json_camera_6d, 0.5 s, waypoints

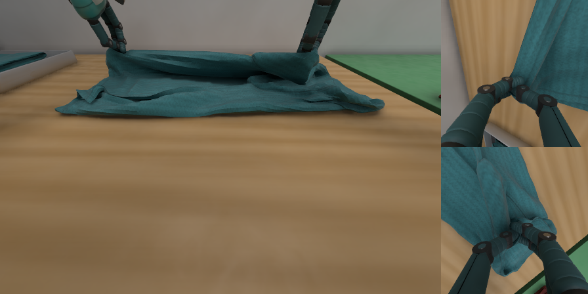R 182 -204 328, 6 54 84, 49 -75 45, 0, tips 0 0 145, 12 3 147, -12 11 145. L -287 -283 442, -1 35 94, -1 94 -35, 0, tips 0 -1 143, 12 8 142, -12 -11 145. Base. Head 0 42. Camera 161, 0 -74 -67
{"right": {"position": [0.182, -0.204, 0.328], "rotation": [-0.871, -0.385, 0.306, 0.488, -0.748, 0.449], "gripper": 0.000, "thumb": [0.000, 0.000, 0.145], "index": [0.012, 0.003, 0.147], "middle": [-0.012, 0.011, 0.145]}, "left": {"position": [-0.287, -0.283, 0.442], "rotation": [1.000, 0.010, 0.009, -0.006, 0.935, -0.354], "gripper": 0.000, "thumb": [0.000, -0.001, 0.143], "index": [0.012, 0.008, 0.142], "middle": [-0.012, -0.011, 0.145]}, "base": [0.000, 0.000, 0.000], "head": [0.002, 0.732]}

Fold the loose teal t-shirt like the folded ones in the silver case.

{"right": {"position": [0.182, -0.190, 0.329], "rotation": [-0.906, -0.326, 0.271, 0.420, -0.776, 0.470], "gripper": 0.000, "thumb": [0.000, 0.027, 0.125], "index": [0.012, -0.021, 0.133], "middle": [-0.012, -0.010, 0.135]}, "left": {"position": [-0.288, -0.281, 0.440], "rotation": [1.000, 0.011, 0.010, -0.007, 0.935, -0.354], "gripper": 0.000, "thumb": [0.000, -0.025, 0.125], "index": [0.012, 0.021, 0.134], "middle": [-0.012, 0.009, 0.135]}, "base": [0.000, 0.000, 0.000], "head": [0.001, 0.732]}
